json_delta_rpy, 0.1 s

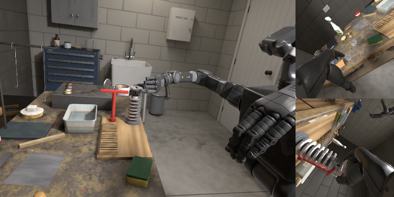R 546 -273 181, 99 3 -13, -3 100 0, 37, tips 16 10 125, 15 79 125, 7 45 63, -10 43 56, -22 42 51. L 380 280 238, 0 0 -100, -100 0 0, 96, tips 15 12 123, 21 -106 124, 4 -106 125, -13 -107 122, -28 -104 102. Base. Camera 657 542 411, -19 -93 -32, -98 16 12

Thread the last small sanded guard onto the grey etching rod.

{"right": {"position": {"x": 0.0, "y": 0.7, "z": -1.3}, "rotation": {"roll": -0.3, "pitch": 0.2, "yaw": -0.5}, "grip": 0.23}}
